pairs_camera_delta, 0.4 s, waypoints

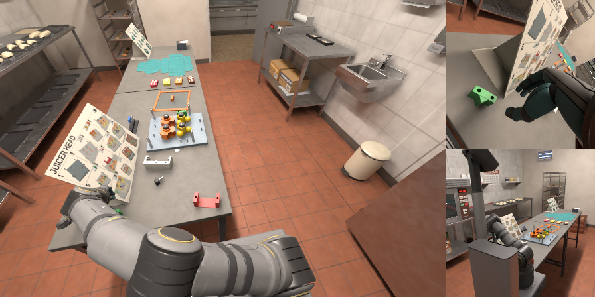R -401 196 613, 0 68 73, -46 -65 61, 34, tips 13 16 105, 17 63 105, 4 62 105. Base. Head -12 47. Camera 713, 0 -68 -73

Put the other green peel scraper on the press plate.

position x=-56 y=+31 z=+10 rotation rx=-0.1 ry=-8.6 rz=-8.7 grip=-1 thumb thumb_x=-1 thumb_y=+0 thumb_z=+0 index index_x=+0 index_y=-1 index_z=+0 middle middle_x=-1 middle_y=+0 middle_z=+0 | base forward=+0 left=+0 turn_left=+0.0
